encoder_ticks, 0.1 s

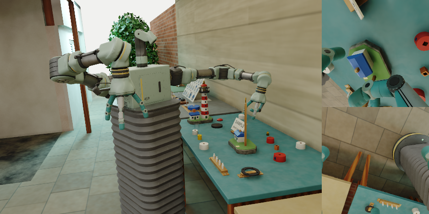R joints 129 57 -114 90 -113 124 25, 473 -398 391, 0 0 -100, -78 63 0, 142, tips 0 -82 147, 71 41 147, -71 41 147. L joints 77 81 -83 77 -114 113 19, 373 564 165, -13 -25 -96, 47 84 -28, 79, tips 0 -27 105, 50 -29 146, -50 -29 146. Torso joints 416. Base. Camera 1270 -849 643, -77 59 -23, 62 78 -7
3514,2700,756,3068,757,3463,2333,142,0,-82,147,71,41,147,-71,41,147,2922,2966,1105,2922,750,3333,2270,79,0,-27,105,50,-29,146,-50,-29,146,416,0,0,2048

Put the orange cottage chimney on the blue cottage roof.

3513,2700,756,3067,757,3462,2333,142,0,-82,147,71,41,147,-71,41,147,2958,2910,1067,2745,729,3304,2226,79,0,-26,104,50,-29,146,-50,-29,146,417,0,0,2048
